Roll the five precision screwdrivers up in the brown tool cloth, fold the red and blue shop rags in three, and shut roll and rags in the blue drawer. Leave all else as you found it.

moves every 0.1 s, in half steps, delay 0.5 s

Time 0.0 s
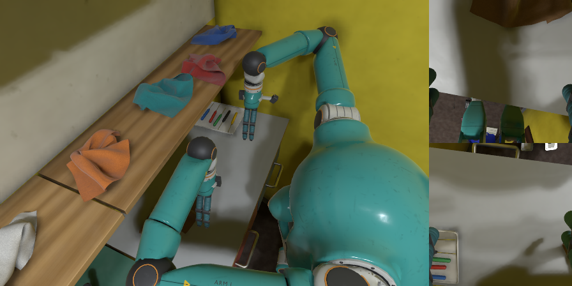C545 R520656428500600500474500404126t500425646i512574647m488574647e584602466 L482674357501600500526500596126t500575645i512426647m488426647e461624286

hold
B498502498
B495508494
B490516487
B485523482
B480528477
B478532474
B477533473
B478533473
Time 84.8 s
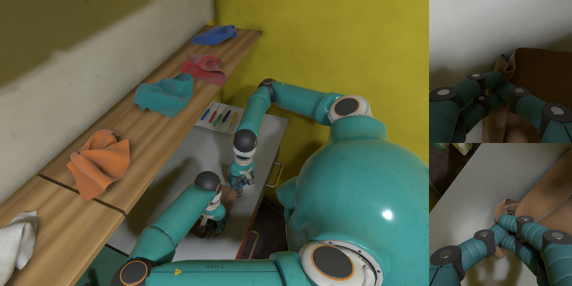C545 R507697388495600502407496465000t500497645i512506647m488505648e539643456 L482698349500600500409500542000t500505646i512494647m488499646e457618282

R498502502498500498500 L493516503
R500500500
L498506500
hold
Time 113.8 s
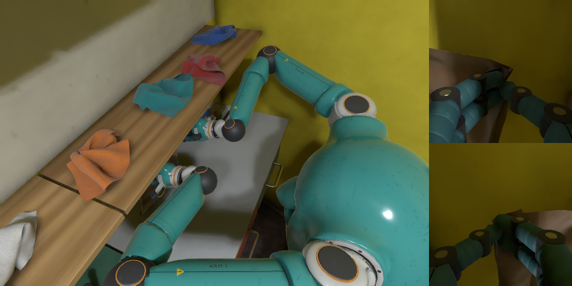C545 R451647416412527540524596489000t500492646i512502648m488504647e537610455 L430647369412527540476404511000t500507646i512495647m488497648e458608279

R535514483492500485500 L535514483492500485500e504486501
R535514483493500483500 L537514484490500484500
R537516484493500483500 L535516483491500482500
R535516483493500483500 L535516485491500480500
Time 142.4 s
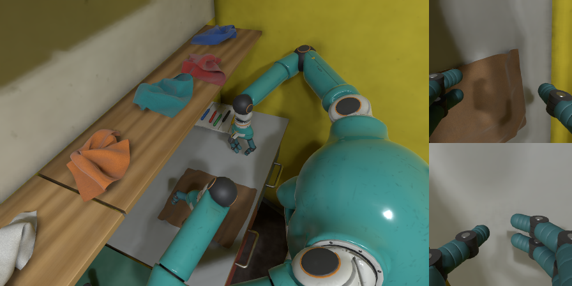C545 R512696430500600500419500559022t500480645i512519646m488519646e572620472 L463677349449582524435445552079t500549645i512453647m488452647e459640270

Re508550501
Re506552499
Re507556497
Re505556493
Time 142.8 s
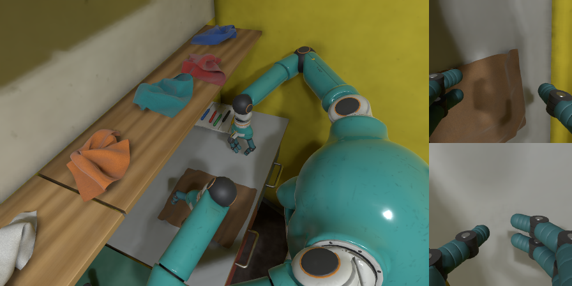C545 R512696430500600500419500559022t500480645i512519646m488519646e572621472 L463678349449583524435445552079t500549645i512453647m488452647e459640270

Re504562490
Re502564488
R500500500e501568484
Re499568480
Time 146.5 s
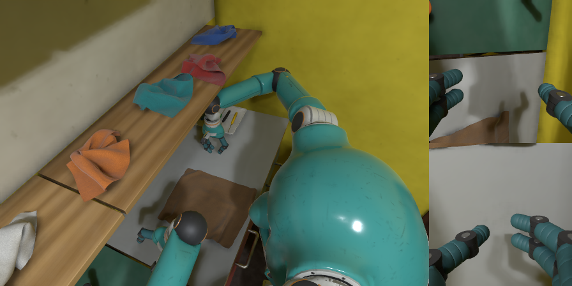C545 R485696435500600500409500542022t500480645i512519646m488519646e552637467 L444677321445582513426445538079t500549645i512453647m488452647e455640242

R527500583
R527502583
R526502581
R520500564
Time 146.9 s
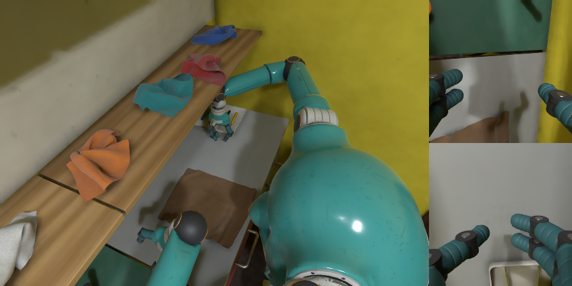C545 R491696453500600500409500542022t500480645i512519646m488519646e563627468 L444677321445582513426445538079t500549645i512453647m488452647e455640242

R515500545
R509502522
R503500507
hold
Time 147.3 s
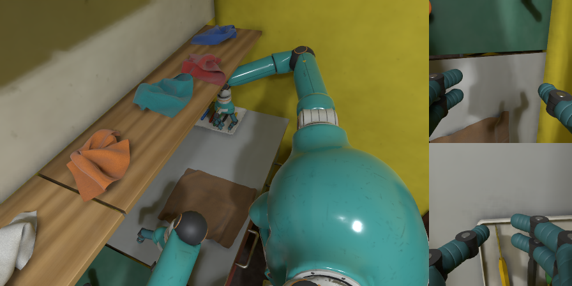C545 R497696472500600500409500542022t500480645i512519646m488519646e569618467 L444677321445582513426445538079t500549645i512453647m488452647e455640242

hold
hold
Re510532504
Re517564505
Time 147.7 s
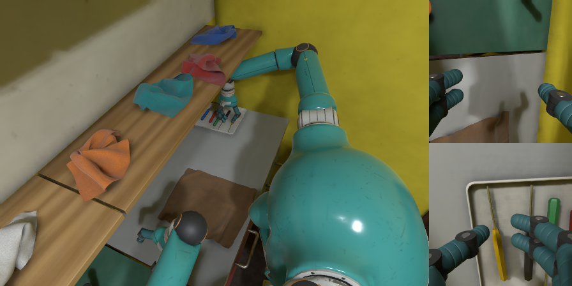C545 R500697482500600500409500542022t500480645i512519646m488519646e570616467 L444677321445582513426445538079t500549645i512453647m488452647e455640242

Re520580503
R500500502e512580500
Re505584497
Re501584492
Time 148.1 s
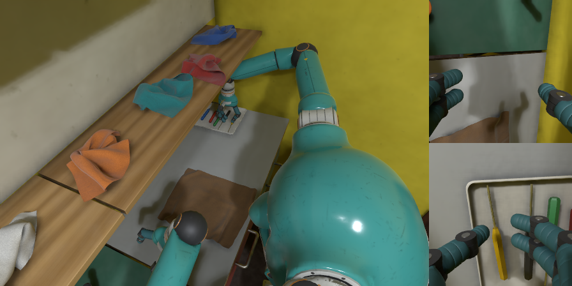C545 R501696482500600500409500542022t500480645i512519646m488519646e570615467 L444677321445582513426445538079t500549645i512453647m488452647e455640243

Re496582487
R500500502e490582484
R500500502502500500500e485578481
Re479578478
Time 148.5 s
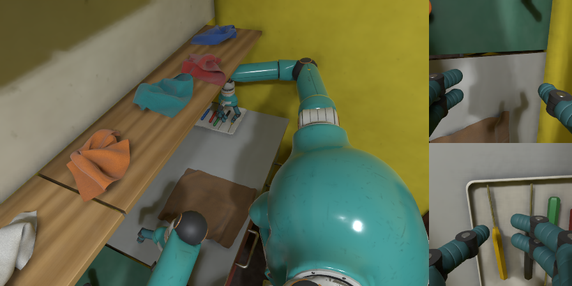C545 R501696482500600500409500542022t500480645i512519646m488519646e573630467 L444678321445583513426445538079t500549645i512453647m488452647e455640242

Re474568476
Re480546483
R500500500
hold
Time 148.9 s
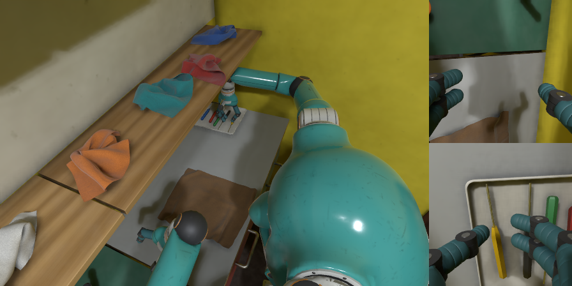C545 R500697482500600500409500542022t500480645i512519646m488519646e572648465 L444678321445583513426445538079t500549645i512453647m488452647e455640242

hold
hold
R505502509500498500500
R509504518500496500500e513484506
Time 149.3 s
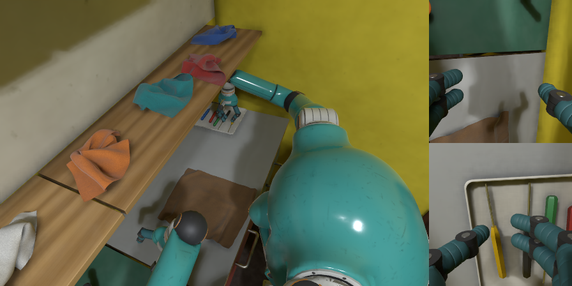C545 R500696482500600500409500542022t500480645i512519646m488519646e568662460 L443677321445582513426445538079t500549645i512453647m488452647e455640242

R514506527500494500500e521472509
R517508531500490500500e524464512
R521508536500490500500e524460512
R519512533500492500500e521464509
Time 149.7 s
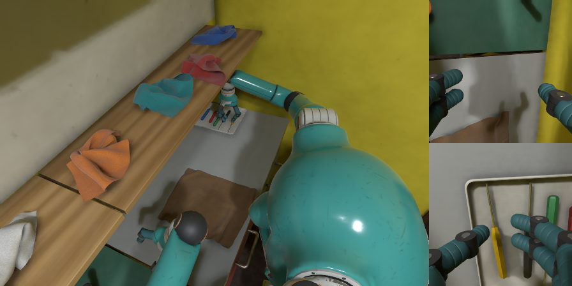C545 R500697482500600500409500542022t500480645i512519646m488519646e568662460 L444677321445582513426445538079t500549645i512453647m488452647e455640242

R514520525e515472506
R510530516500498500500e510490502
R503528507
R500520502
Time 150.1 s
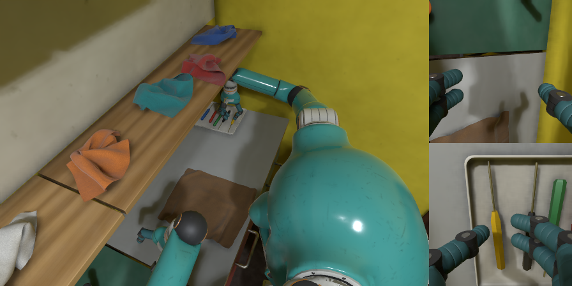C545 R504698488500600500407500536022t500480645i512519646m488519646e571657462 L444677321445583513426445538079t500549645i512453647m488452647e455640242

R500510500
R500504500
hold
hold
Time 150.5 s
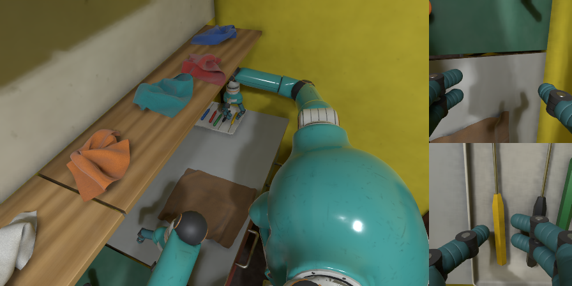C545 R507703493500600500406500534022t500480645i512519646m488519646e575652464 L444677321445583513426445538079t500549645i512453647m488452647e455640242

Rt500504500i500495500m500495500
hold
Rt500504500i500495500m500495500
Rt500504500i500495500m500495500
Rt500504500i500495500m500495500
Rt500504500i500495500m500495500
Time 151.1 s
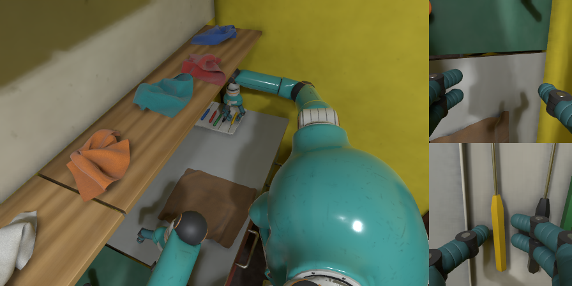C545 R507705493500600500406500534022t500480645i512519646m488519646e575653463 L444677321445582513426445538079t500549645i512453647m488452647e455640242

Rt500501499i500499499m500499499
Rt500505498i500497498m500497498
Rm500496498
Rt500506498i500496498
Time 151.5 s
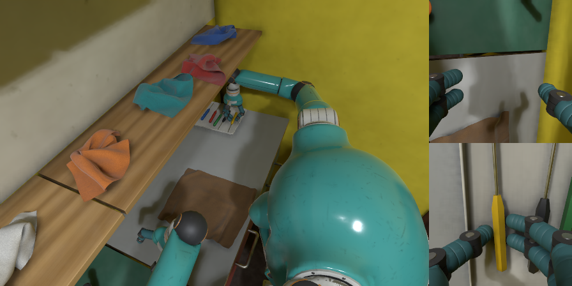C545 R507705493500600500406500534012t500484645i512513647m488513647e575653463 L444677321445582513426445538079t500549645i512453647m488452647e455640242

Rt500505498i500496499
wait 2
R500494500
R500488500
R500482500
R500478500
R500476500
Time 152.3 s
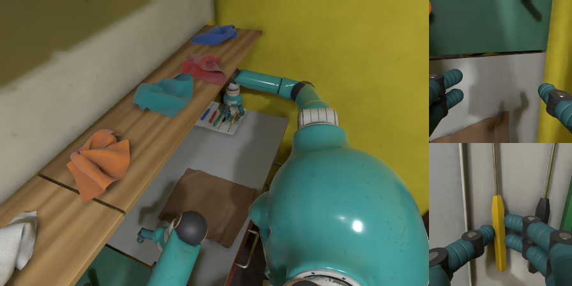C545 R507705493500600500406500534009t500486645i512511646m488512646e575653463 L444677321445582513426445538079t500549645i512453647m488452647e455640242

R499478494
R487486466
R474494435500504500500e499484504
R468498418e495484505
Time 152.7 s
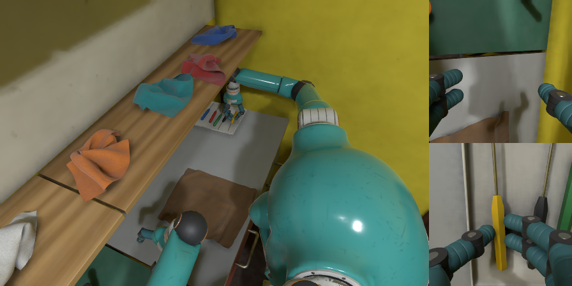C545 R507703493500600500406500534008t500486645i512511647m488511646e575652463 L444677321445582513426445538079t500549645i512453647m488452647e455640242

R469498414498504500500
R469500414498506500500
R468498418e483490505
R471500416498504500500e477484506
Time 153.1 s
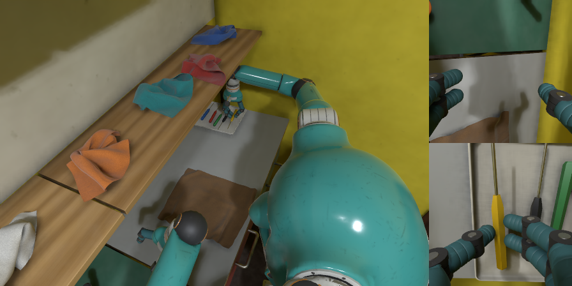C545 R506698490500600500406500534008t500486645i512511647m488511646e575650464 L444677321445582513426445538079t500549645i512453647m488452647e455640242

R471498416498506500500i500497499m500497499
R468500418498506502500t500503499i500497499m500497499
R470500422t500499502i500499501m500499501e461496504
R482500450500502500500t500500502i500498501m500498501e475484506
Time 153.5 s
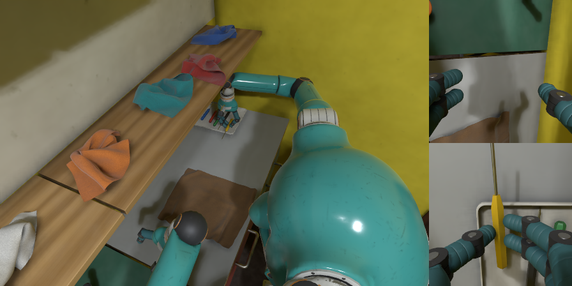C545 R499698472500600501407500537007t500487645i512511646m488511646e572649465 L444677321445582513426445538079t500549645i512453647m488452647e455640242

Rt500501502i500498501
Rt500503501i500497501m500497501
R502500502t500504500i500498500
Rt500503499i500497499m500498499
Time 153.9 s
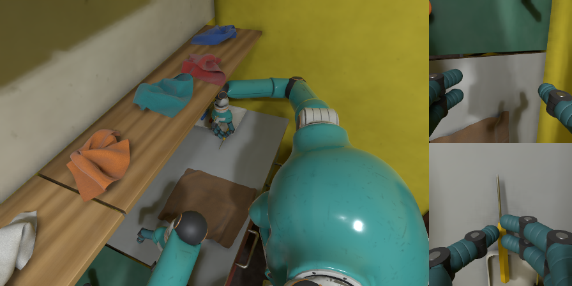C545 R492698454500600500409500541000t500491643i512507645m488507645e566649465 L444677321445582513426445538079t500549645i512453647m488452647e456640242

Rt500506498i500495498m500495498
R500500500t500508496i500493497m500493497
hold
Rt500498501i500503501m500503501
